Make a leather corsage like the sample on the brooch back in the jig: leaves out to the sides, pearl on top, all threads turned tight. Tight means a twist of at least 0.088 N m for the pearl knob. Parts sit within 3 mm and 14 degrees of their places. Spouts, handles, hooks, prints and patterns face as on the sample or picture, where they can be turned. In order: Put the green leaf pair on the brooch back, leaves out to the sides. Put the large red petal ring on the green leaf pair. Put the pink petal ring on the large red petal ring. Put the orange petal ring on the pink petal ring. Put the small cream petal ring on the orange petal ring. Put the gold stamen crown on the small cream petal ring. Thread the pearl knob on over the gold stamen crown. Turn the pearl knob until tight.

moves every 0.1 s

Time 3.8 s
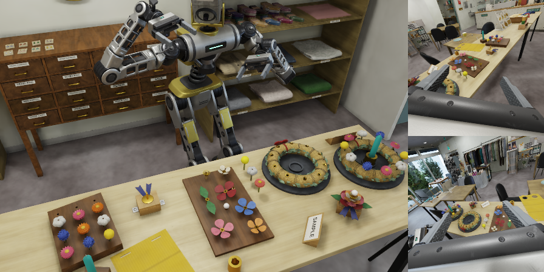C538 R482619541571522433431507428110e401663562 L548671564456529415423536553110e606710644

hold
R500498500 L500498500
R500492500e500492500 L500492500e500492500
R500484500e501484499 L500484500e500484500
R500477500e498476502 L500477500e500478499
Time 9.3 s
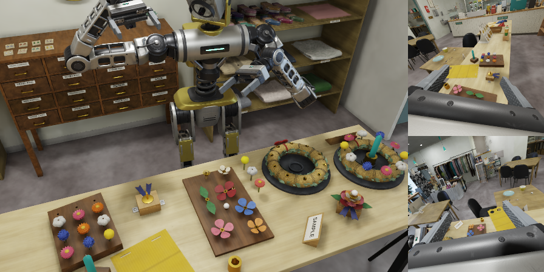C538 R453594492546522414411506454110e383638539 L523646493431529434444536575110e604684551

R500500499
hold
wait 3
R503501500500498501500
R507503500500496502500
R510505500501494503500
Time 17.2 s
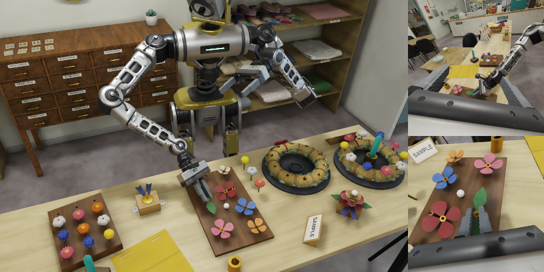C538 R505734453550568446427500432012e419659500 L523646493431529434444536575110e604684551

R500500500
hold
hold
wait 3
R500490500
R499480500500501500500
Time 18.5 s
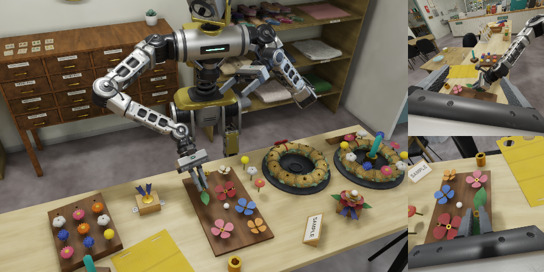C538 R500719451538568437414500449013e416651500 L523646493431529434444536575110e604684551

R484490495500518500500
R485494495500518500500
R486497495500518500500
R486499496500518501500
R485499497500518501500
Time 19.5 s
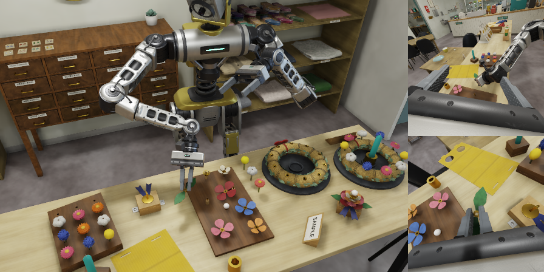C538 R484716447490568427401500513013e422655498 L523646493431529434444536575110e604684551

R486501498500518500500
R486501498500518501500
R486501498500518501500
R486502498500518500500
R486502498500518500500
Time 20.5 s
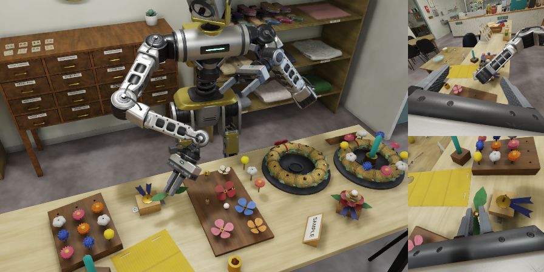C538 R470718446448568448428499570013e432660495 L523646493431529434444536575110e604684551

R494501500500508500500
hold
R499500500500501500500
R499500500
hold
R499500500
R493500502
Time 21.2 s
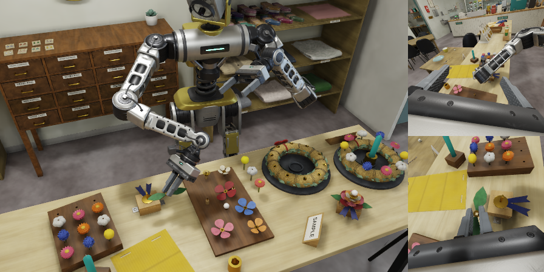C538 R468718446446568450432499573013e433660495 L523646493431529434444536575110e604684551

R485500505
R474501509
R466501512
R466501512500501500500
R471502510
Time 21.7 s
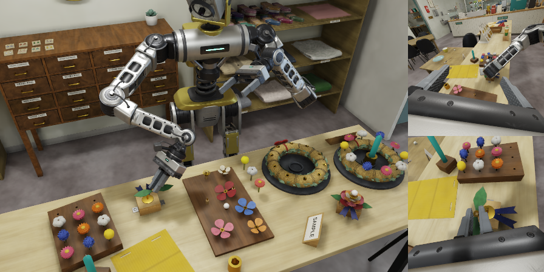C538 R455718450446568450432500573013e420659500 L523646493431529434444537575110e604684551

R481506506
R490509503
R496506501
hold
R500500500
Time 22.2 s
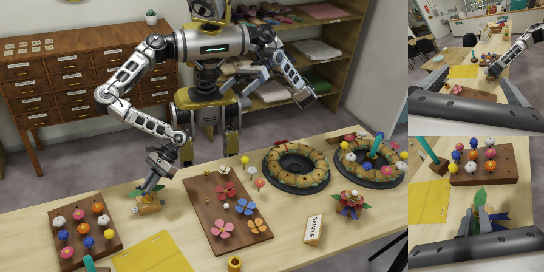C538 R449721452445568451432499574013e415659502 L523646493431529434444536575110e604684551

hold
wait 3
R501502500
R501505500
R500506500
R500505500
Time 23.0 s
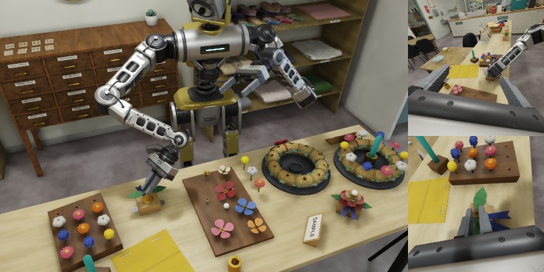C538 R449723452445568451433499574013e416660502 L523646493431529434444536575110e604684551

R500505500
R500506500
R500506500
R500506500
R500505500
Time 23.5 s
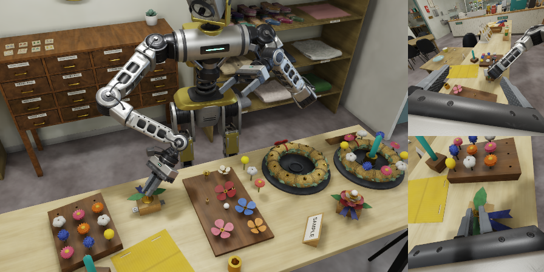C538 R449726452445568451433499574013e417661502 L523646493431529434444536575110e604684551

R500505500
R500505500
R500506500
R500506500
R500506500
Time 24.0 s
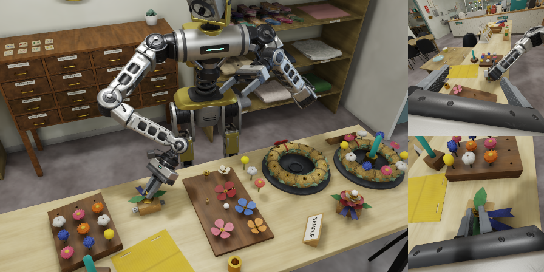C538 R449729452445568451433499574013e417662502 L523646493431529434444536575110e604684551

R500505500
R500505500
hold
R500501500500500500510
hold
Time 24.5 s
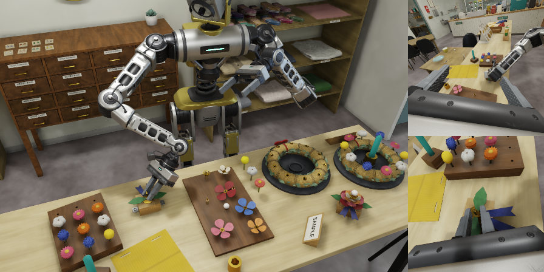C538 R449730452445568451432499574023e418663503 L523646493431529434444536575110e604684551

hold
hold
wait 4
R500490500
R500478500e495488498
R501469500e493483498
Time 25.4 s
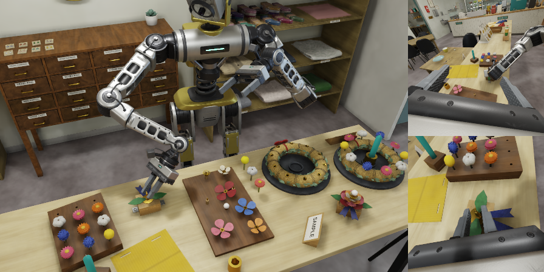C538 R449726452446568451432500574023e417661502 L523646493431529434444537575110e604684551

R504468501500498500497
R514475501501493498500
R525486503501488495500
R533494504502485494500
R536498505502483494500
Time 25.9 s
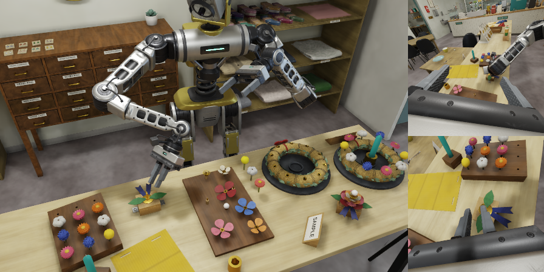C538 R459715454458571444422502563020e415656502 L523646493431529434444536575110e604684551

R538499505502482494500
R537500506502483493500
R537500506502483493500
R537501507502483493500
R538503507502482493500
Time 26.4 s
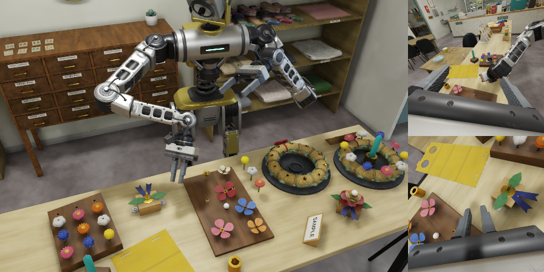C538 R479715457486577438407511535020e417656501 L523646493431529434444536575110e604684551

R539505507502482493500e507500496
R540507507502483493500
R540509507502483493500
R541513508502483494500
R541516508501483494500
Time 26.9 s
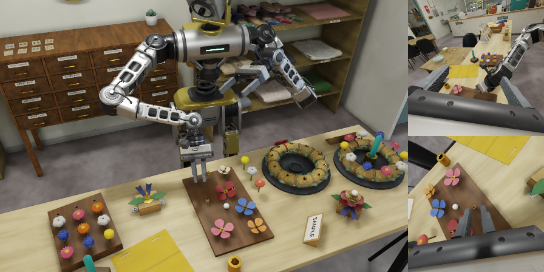C538 R500719461515579441403522505020e422658499 L523646493431529434444537575110e604684550

R541519508501483493500
R539520508502484494500
R530517506502488495500
R520513504501492497500
R510507502
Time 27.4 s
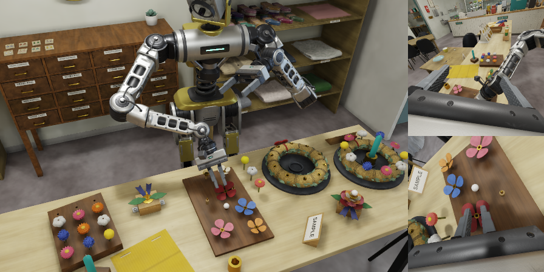C538 R518729464536578449407531482020e429664497 L523646493431529434444536575110e604684550

R504502501500499499500
hold
R499500500
hold
hold
R500501500
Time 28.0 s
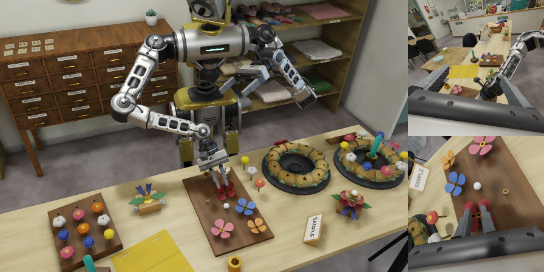C538 R519729465537578450407532481020e430665497 L523646493431529434444536575110e604684550

R501504500501500500500
R502506500502499500500
R502506500502499500500
R502505500502500500500
R502506501502500500500
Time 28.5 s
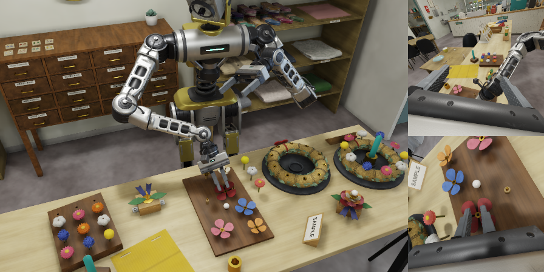C538 R520732465537580452407532482020e431665497 L523646493431529434444536575110e604684550

R502506501
R502505501501499501500
R502505500
R502505500501500500500
R501506501
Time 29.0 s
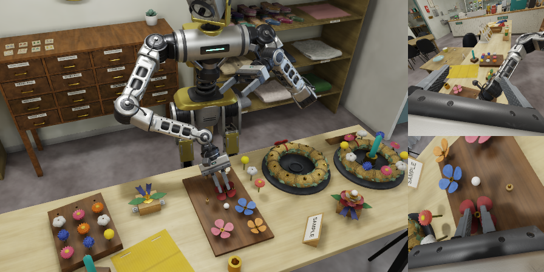C538 R521735465537581454407532481020e433666497 L523646493431529434444536575110e604684550

R502506501
R502506500
R502505500
hold
hold
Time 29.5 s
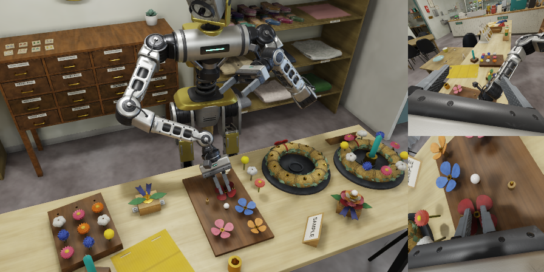C538 R521737465537581454407532482020e434668498 L523646493431529434444536575110e604684550

R500500500500500500490
hold
hold
hold
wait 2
R497490499
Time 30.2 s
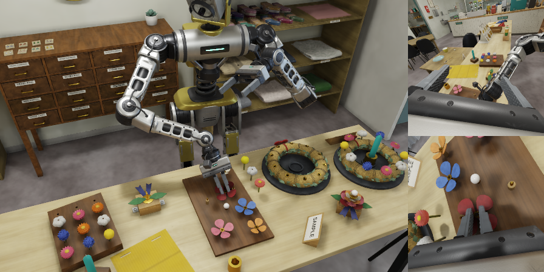C538 R521737465537581454407532482014e434668498 L523646493431529434444536575110e604684550

R493480499
R488473498500499501500
R483471498499499502500
R473469498499498504500
R464470499498497507500
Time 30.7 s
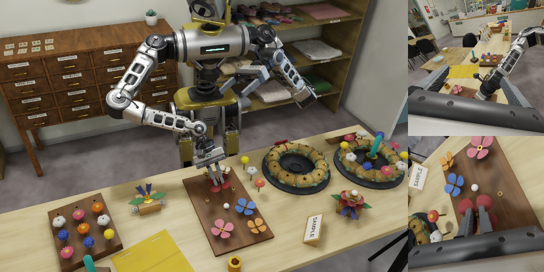C538 R513724464535581454407529480014e425659497 L523646493431529434444536575110e604684550

R454478499498496509500e466472510
R447487498497495510500
R444494497497495510500
R444499497497495511500
R446502497498495510500
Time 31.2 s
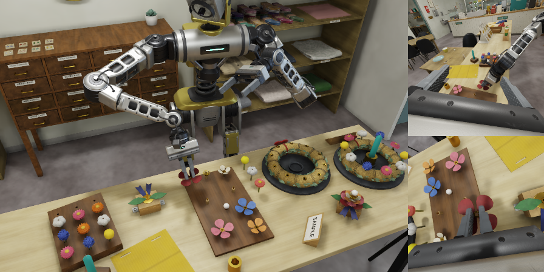C538 R486717463525584452405511470014e406648507 L523646493431529434444536575110e604684551

R451502498498496509500
R462502498498497507500
R475502499498498505500
R487502499
R496501500500500501500
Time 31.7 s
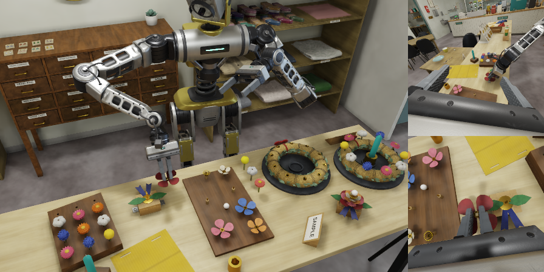C538 R468718462518585450406499465014e396645516 L523646493431529434444536575110e604684551

hold
hold
R493499495
R485500490
R476500485
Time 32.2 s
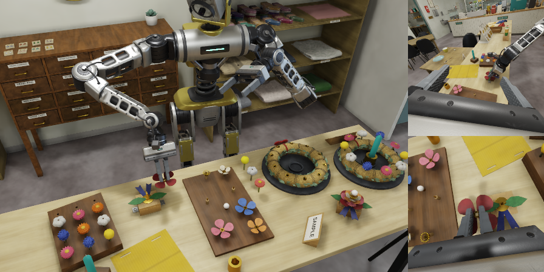C538 R465718460518585451406499465014e395645517 L523646493431529434444536575110e604684550

R471501482
R470501482
R473503484
R482506489
R491508495
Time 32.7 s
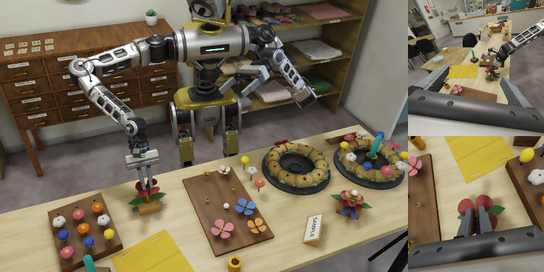C538 R452719452518585451406500465014e391644522 L523646493431529434444537575110e604684550

R497506498
hold
R501501501500501500500
hold
R500500500
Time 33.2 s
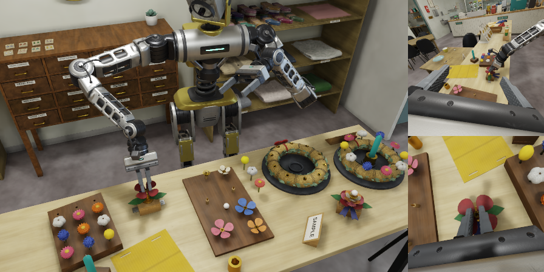C538 R451721452517585450406499466014e392644522 L523646493431529434444536575110e604684550

hold
hold
R500500499
R500502499
R501504499
R500505500
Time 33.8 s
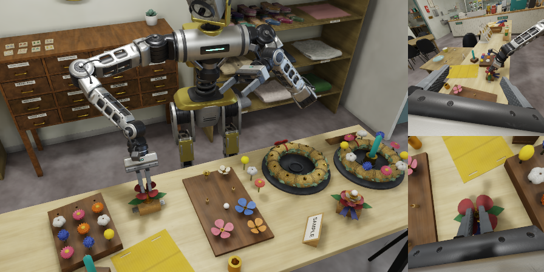C538 R451722451517585450406499466014e392644521 L523646493431529434444536575110e604684550

R500505500
R500505500
R500506500
R499506500
R500505501
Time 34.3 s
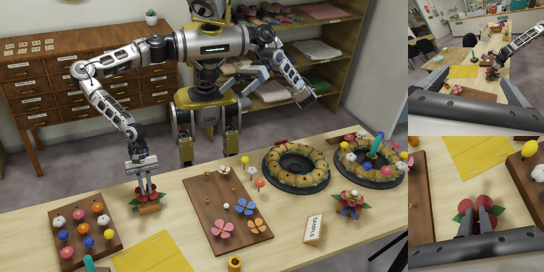C538 R451725451517585450406499466014e393645521 L523646493431529434444536575110e604684550

R500505500
R500505500
R500505500
R500505500
R500506500
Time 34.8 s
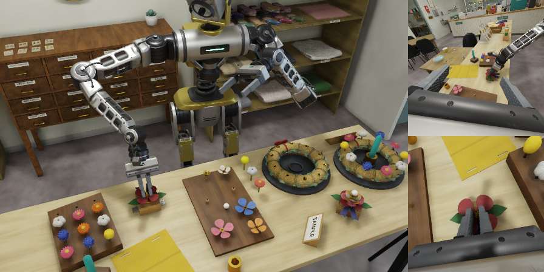C538 R451727451517585450406499466014e393646520 L523646493431529434444536575110e604684550

R500506500
R500505500
R500504500
R500503500
R500501500500500500510
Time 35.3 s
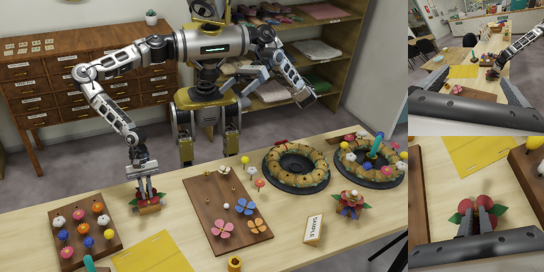C538 R451730451517585450406499466014e394647519 L523646493431529434444536575110e604684550

R500500500500500500509
hold
hold
hold
hold
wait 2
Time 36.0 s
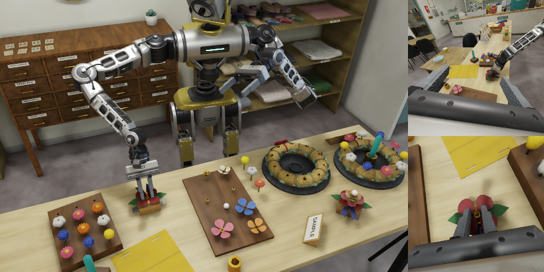C538 R451730451517585450406499466023e394647519 L523646493431529434444536575110e604684550

R500491500
R500481500
R501473500e495488505
R504470498500501500504
R516476492498505500500
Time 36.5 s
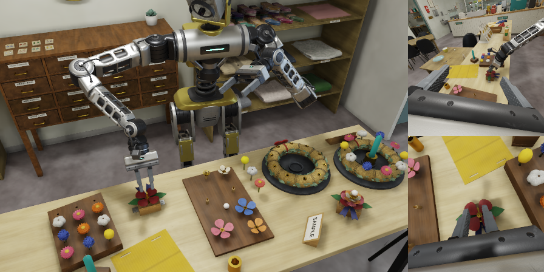C538 R452718450516585450405499468027e392643521 L523646493431529434444537575110e604684550

R529486486496510500500
R538494481494514501500
R541497479494516501500
R543499479493516500500
R544499478493516500500
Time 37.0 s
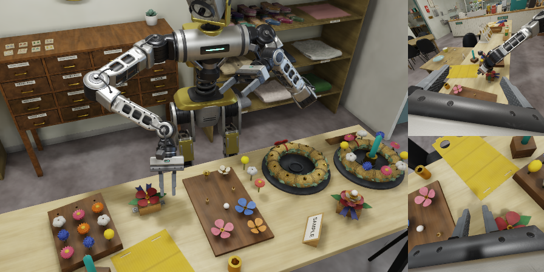C538 R473715440501579438400496493027e408647505 L523646493431529434444537575110e604684550

R544501479493516500500
R544502479493515500500
R544505480494515500500
R543507480494515500500
R543511480494514500500e567513490
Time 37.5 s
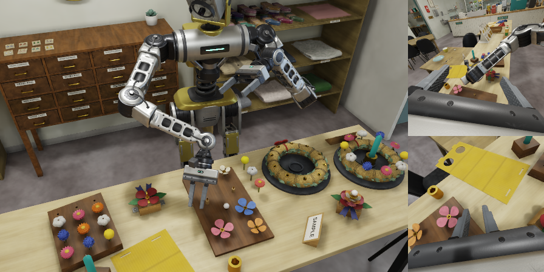C538 R496718429482571432403497522027e439655492 L523646493431529434444537574110e604684550

R542513480494513500500
R540515482495511500500
R535516484496510500500
R526513488497507500500
R517509492498504500500
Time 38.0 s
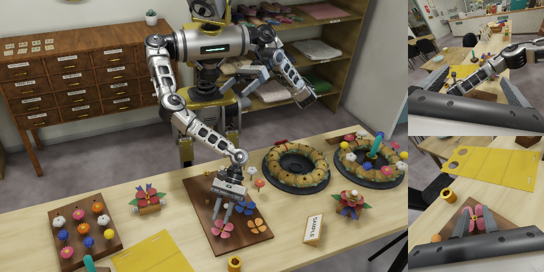C538 R514725421469566431408499540027e473663495 L523646493431529434444536575110e604684550

R508505496499502500500
hold
R500501499
hold
hold
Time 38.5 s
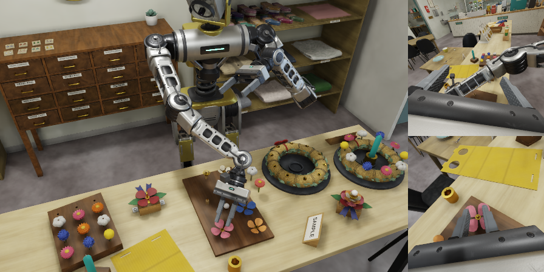C538 R516726420468566431409499541027e478664498 L523646493431529434444536575110e604684551

R500506499
R500511498
R500512499
R500509499
R500509500
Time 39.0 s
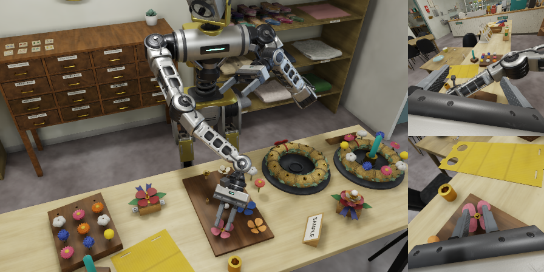C538 R515731420469566431409499541027e481666500 L523646493431529434444536575110e604684551

R500509500
R501508500
R500506500
R500505500
R500505501500500500500
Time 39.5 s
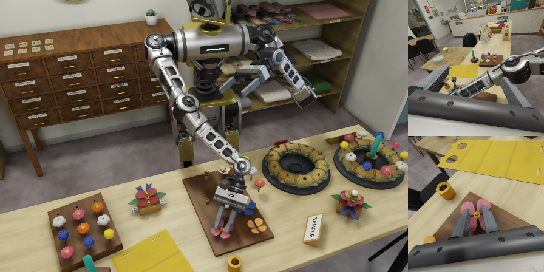C538 R516733420468565431409499541027e485668502 L523646493431529434444537574110e604684551

hold
hold
hold
R500506500501500499484
hold
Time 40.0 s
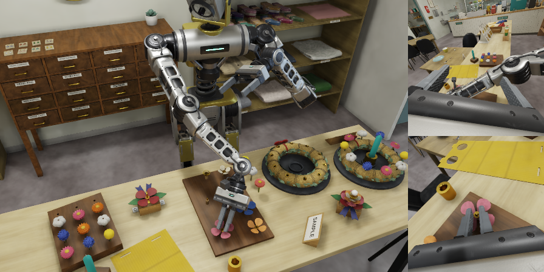C538 R516733420468564430409500541014e485668503 L523646493431529434444537574110e604684551

hold
hold
R499506501501500500496
hold
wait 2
R499497501
